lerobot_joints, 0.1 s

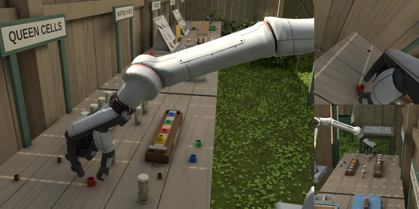R joints -11 8 101 -22 38 8, 683 122 37, 4 0 -100, 100 3 4, 17, tips 21 39 177, 21 93 179, 9 61 105, -14 57 94, -30 55 84. Torso joints 301. Camera 365 719 471, 21 -91 -36, -97 -23 0
{"j1.pos": -11.4, "j2.pos": 7.7, "j3.pos": 100.8, "j4.pos": -21.5, "j5.pos": 38.3, "j6.pos": 7.6, "grip.pos": 12, "thumb_x.pos": 21.3, "thumb_y.pos": 39.2, "thumb_z.pos": 176.9, "index_x.pos": 21.2, "index_y.pos": 93.4, "index_z.pos": 178.7, "middle_x.pos": 9.0, "middle_y.pos": 61.4, "middle_z.pos": 105.4, "ring_x.pos": -14.2, "ring_y.pos": 56.5, "ring_z.pos": 93.6, "little_x.pos": -30.3, "little_y.pos": 55.4, "little_z.pos": 84.1, "t1.pos": 300.9}

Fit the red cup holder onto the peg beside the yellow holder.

{"j1.pos": -11.5, "j2.pos": 8.1, "j3.pos": 101.9, "j4.pos": -21.7, "j5.pos": 36.5, "j6.pos": 8.8, "grip.pos": 6, "thumb_x.pos": 21.3, "thumb_y.pos": 44.2, "thumb_z.pos": 176.9, "index_x.pos": 22.2, "index_y.pos": 85.4, "index_z.pos": 178.7, "middle_x.pos": 8.8, "middle_y.pos": 61.6, "middle_z.pos": 105.7, "ring_x.pos": -14.3, "ring_y.pos": 56.8, "ring_z.pos": 92.9, "little_x.pos": -29.9, "little_y.pos": 55.3, "little_z.pos": 84.1, "t1.pos": 301.0}
